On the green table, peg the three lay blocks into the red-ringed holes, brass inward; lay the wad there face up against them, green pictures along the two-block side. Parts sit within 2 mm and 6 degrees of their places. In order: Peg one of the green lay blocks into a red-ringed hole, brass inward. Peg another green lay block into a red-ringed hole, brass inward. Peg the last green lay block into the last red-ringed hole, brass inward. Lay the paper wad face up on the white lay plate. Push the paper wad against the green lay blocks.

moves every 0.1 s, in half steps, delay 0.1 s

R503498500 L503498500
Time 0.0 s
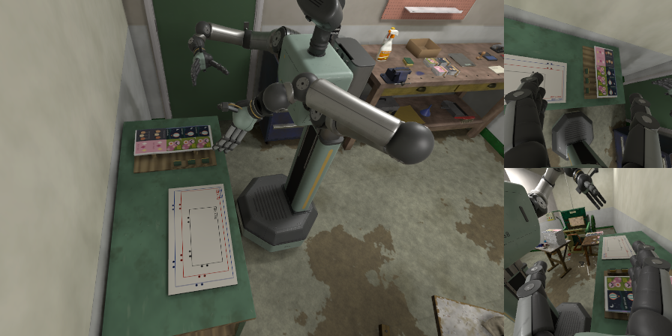C551 R471678522537507408407509463126t500425645i523574647m500574647r477574647e513685623 L490654419435573521491465593126t500576645i523426647m500426647r477426647e604607367

Ri500503499r500503499
Ri500511495r500511495
Ri500517491r500517491
Ri500519489r500519489
Ri500516489r500516489
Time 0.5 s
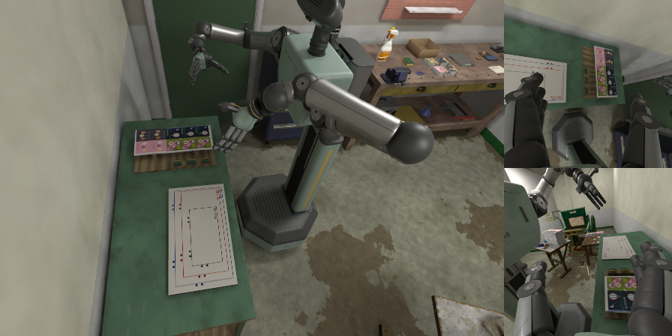C551 R471678522537507408407509463126t500425645i523589639m500574647r477589639e513685623 L490654419435573521491465593126t500576645i523426647m500426647r477426647e604607367

Ri500512491r500512491
Ri500508493r500508493
Ri500505496r500505496
hold
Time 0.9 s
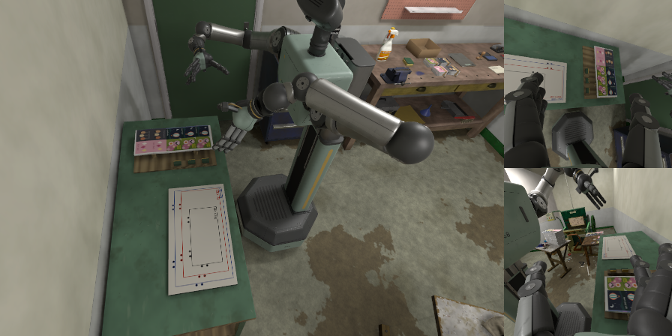C551 R471678522537507408407509463126t500424645i523602630m500574647r477602630e513685623 L490654419435573521491465593126t500576645i523426647m500426647r477426647e604607367

R503494500 L503494500
R503482500e499482499 L503482500e497482500
R503466500e499464499 L503466500e497464500
R503452500e497454500 L503452500e499454501
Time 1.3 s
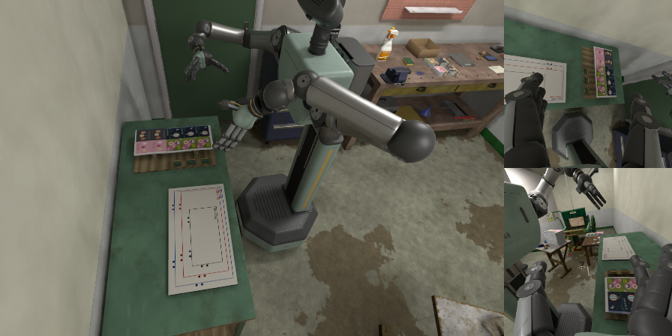C551 R471674522537507408407509463126t500424645i523603629m500574647r477603629e513681623 L490650419435573521491465593126t500576645i523426647m500426647r477426647e604603367

R503448500e496458498 L503448500e500454503
R503450500e496460498 L503450500e500456503
R503458500e499460499 L503458500e499458501
R503460500e499460499 L501460499e497458500
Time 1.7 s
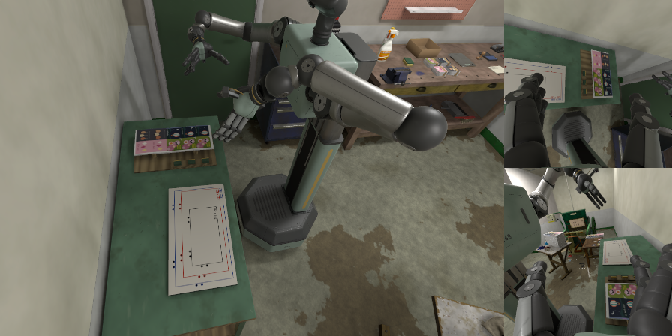C551 R471663522538507408407509463126t500424645i523603629m500574647r477603629e513672623 L490640419435573521491465593126t500576645i523426647m500426647r477426647e604594368

R503460500e499458499 L501460499e497458500
R503460500e499458499 L503460500e499458499
R503466500e500458500 L503466500e497460497
R503480500e500470500 L503480500e497474497
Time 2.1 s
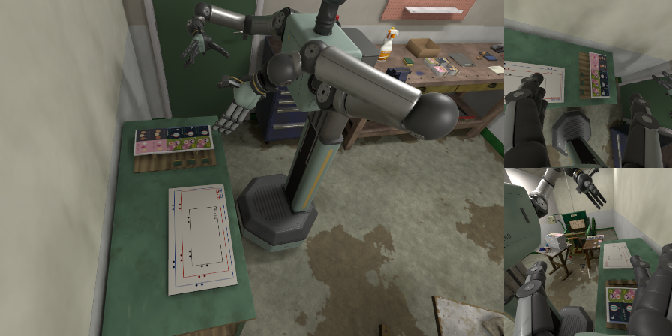C551 R471655521537507408407509463126t500424645i523603629m500574647r477603629e513663623 L490632419435573521491465593126t500576645i523426647m500426647r477426647e604585368

hold
hold
hold
R503496500
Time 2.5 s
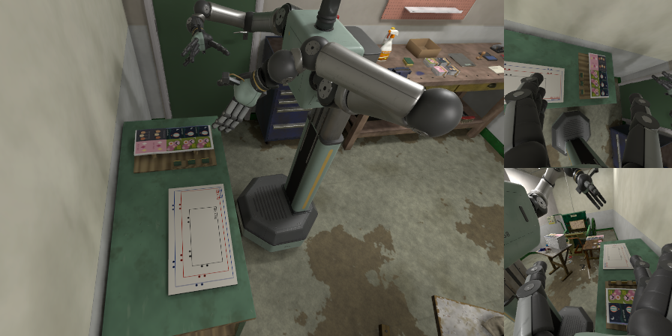C551 R471655521537507408407509463126t500424645i523603629m500574647r477603629e514662623 L490631419435573521491465593126t500576645i523426647m500426647r477426647e604584367

hold
B501503503
B504509512
B509518523
B513528535
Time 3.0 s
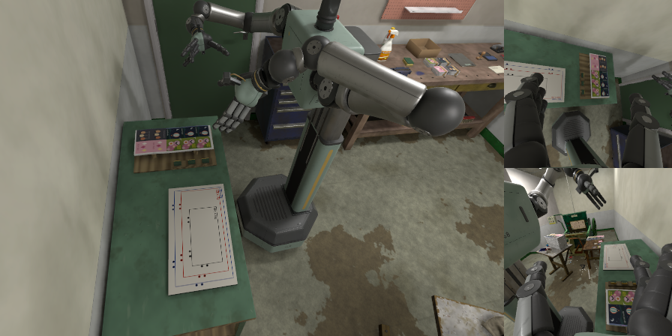C551 R471655519539507408408509462126t500424645i523603629m500574647r477603629e512662621 L491631417435573520490465593126t500576645i523426647m500426647r477426647e606584366

B517537546
B519544555
B522550562
B523555568
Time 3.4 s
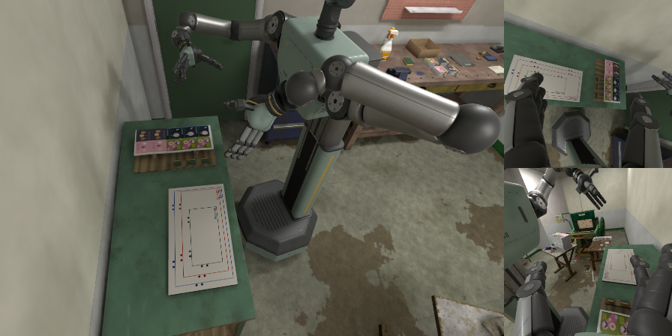C551 R466655481553507415415509448126t500424645i523603629m500574647r477603629e488662583 L502631383433573510475465590126t500576645i523426647m500426647r477426647e627584349

B524559573
B525561576
B526562578
B525561576
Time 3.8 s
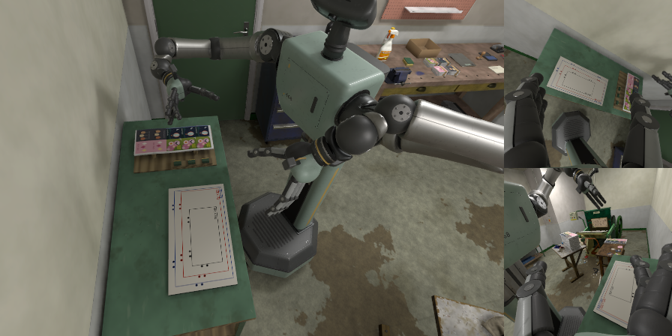C551 R471655427570507429429509430126t500424645i523603629m500574647r477603629e470662530 L528631340432573494456465583126t500576645i523426647m500426647r477426647e658584335

B524559574
B523555569
B521550563
B519544556
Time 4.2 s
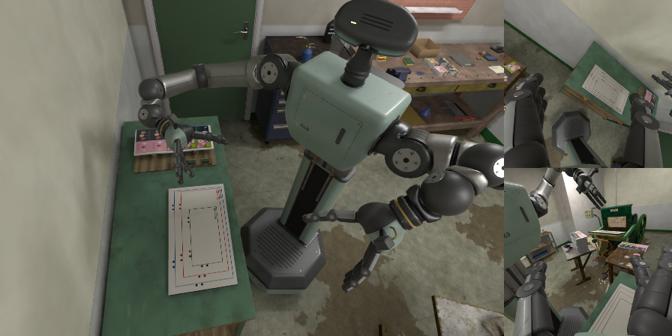C551 R488655376584507446446509416126t500424645i523603629m500574647r477603629e464662479 L563631304435573480439465571126t500576645i523426647m500426647r477426647e689584328

B516536546
B513528536
B509519525
B505510513
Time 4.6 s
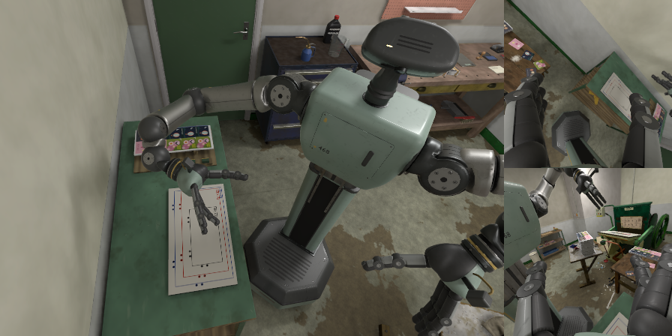C551 R503654348590507458457509410126t500424645i523603629m500574647r477603629e465662451 L587631286438573472430464562126t500576645i523426647m500426647r477426647e706584327

hold
hold
hold
hold
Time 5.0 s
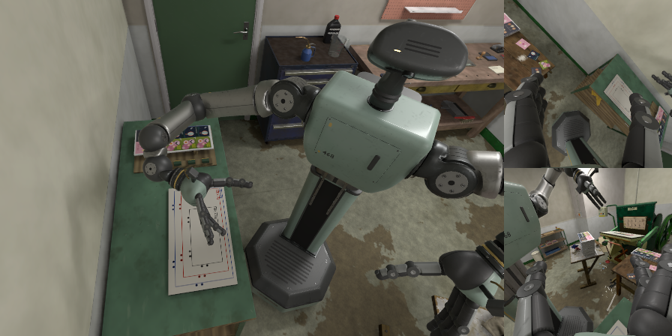C551 R504655347591507459458509409126t500424645i523603629m500574647r477603629e465662450 L588631286438573471429465561126t500576645i523426647m500426647r477426647e707584327

hold
hold
hold
R501498504
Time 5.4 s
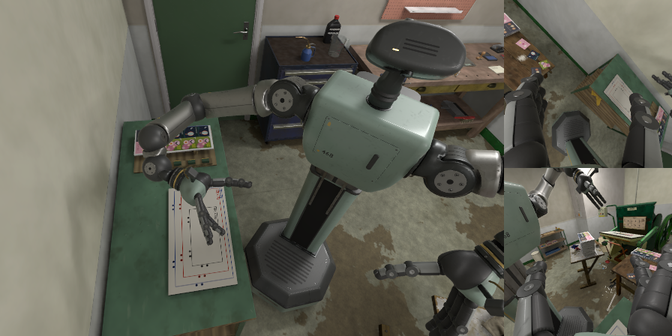C551 R504655346591507459458509410126t500424645i523603629m500574647r477603629e465662450 L589631285438573471429465561126t500576645i523426647m500426647r477426647e707584327

hold
hold
Re496488504
Re492470515
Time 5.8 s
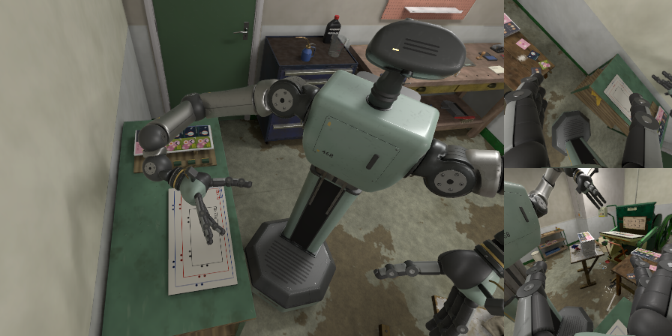C551 R504655347591507459458509410126t500424645i523603629m500574647r477603629e465661450 L589631286438573471429465561126t500576645i523426647m500426647r477426647e707584327

Re488456522
Re488452522
Re489454518
Re492458515
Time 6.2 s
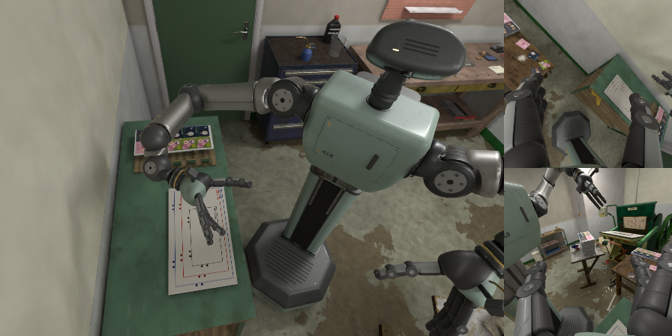C551 R504655346591507459459509409126t500424645i523603629m500574647r477603629e463654454 L589631286438573471429465561126t500576645i523426647m500426647r477426647e707584327

Re492460512
R500502506498500504500t500502500m500498500e494460511
R495508518492498512500t500506500m500494500e495462513
R488516538483496523500t500509500m500491500
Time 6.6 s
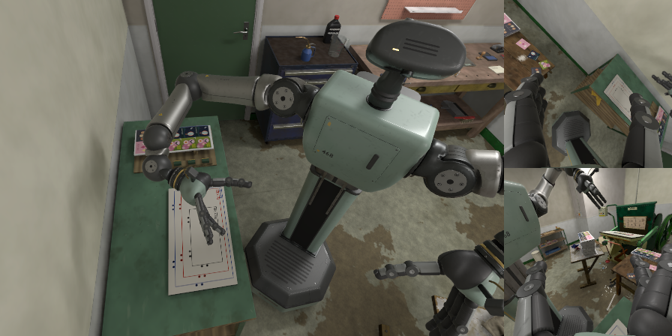C551 R504655347591509459459507409126t500426645i523603629m500572647r477603629e461642458 L589631285438573471429465561126t500576645i523426647m500426647r477426647e707584326

R477530561474492540500t500510500m500490500
R471542584466486555500t500510500m500490500
R467548598462480565500t500508499m500490499
R464552603460474569500t500507499m500490499
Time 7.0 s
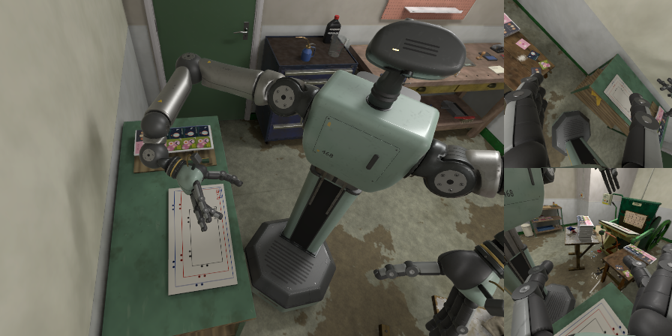C551 R498663361588529462469475408104t500438646i523603629m500559647r477603629e464626467 L589631286438573471429465561126t500576645i523426647m500426647r477426647e707584327

R464556606460466572500t500506500m500489500
R464558606464460570500t500506500m500489500
R465556605467454568500t500507500m500489500
R464556603471450567500t500509500m500489500
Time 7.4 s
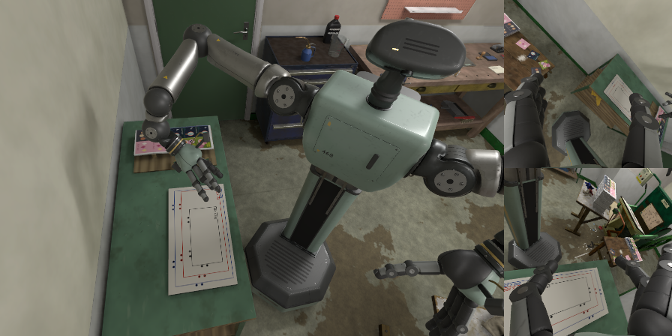C551 R489677384573561469513443419084t500444645i523603629m500546647r477603629e472606476 L589631286438573471429465561126t500576645i523426647m500426647r477426647e707584326

R464558603474444564500t500509500m500489500
R464558606479440563500t500509500m500490500
R462558604484438560500t500509500m500495500
R462558604490434558500t500509500m500496500
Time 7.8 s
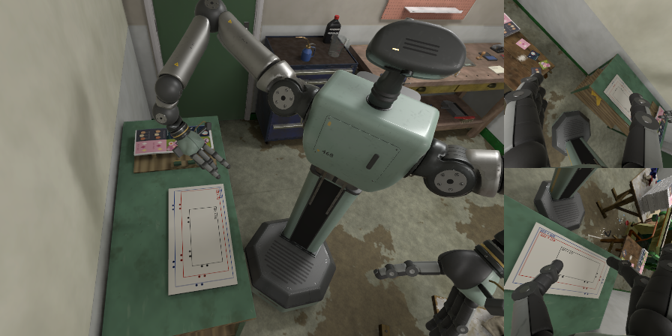C551 R480690407549585480568449448063t500454645i523603629m500534647r477603629e482589480 L589631286438573471429465561126t500576645i523426647m500426647r477426647e707584326

R464558606495430554500t500509500e535456506
R465556602499430550500t500509500e531470507
R467552595503434545500t500505499i500499501m500491498r500499501e525474504
R472544579505444538500t500501500i500500501m500499500r500500501
